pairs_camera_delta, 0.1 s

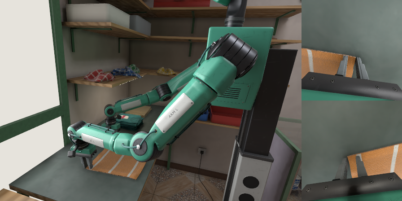R -252 267 1082, 2 99 16, 96 2 -26, 22. L -319 332 848, 8 94 34, -96 -2 29, 22. Base. Camera 1387, 5 -96 -28

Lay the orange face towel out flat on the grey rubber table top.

R: position x=+5 y=+5 z=+0 rotation rx=-0.6 ry=+0.4 rz=-1.8 grip=-4 | L: position x=+5 y=+5 z=+0 rotation rx=-0.6 ry=+0.6 rz=-2.1 grip=-3 | base forward=+0 left=+0 turn_left=+0.0
